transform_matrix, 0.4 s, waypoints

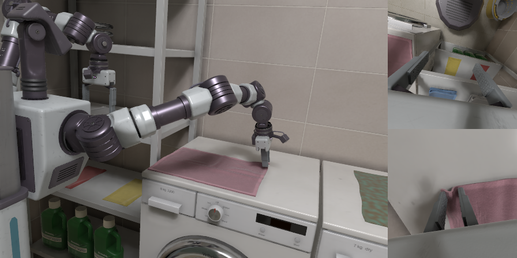R 596 -588 24, 23 -16 -96, -97 -2 -22, 26. L 309 -10 209, 0 0 -100, 0 100 0, 104. Camera -540 -722 445, 90 36 -26, 39 -92 8
right matrix: -0.015 -0.974 0.226 0.596 -0.987 -0.021 -0.157 -0.588 0.157 -0.225 -0.962 0.024; gripper: 0.026
left matrix: -1.000 -0.001 -0.002 0.309 -0.001 1.000 0.001 -0.010 0.002 0.001 -1.000 0.209; gripper: 0.104

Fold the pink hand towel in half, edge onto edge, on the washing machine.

right matrix: -0.008 -0.974 0.228 0.595 -0.987 -0.029 -0.156 -0.588 0.158 -0.226 -0.961 0.027; gripper: 0.040
left matrix: -1.000 -0.001 -0.001 0.309 -0.001 1.000 0.001 -0.011 0.001 0.001 -1.000 0.209
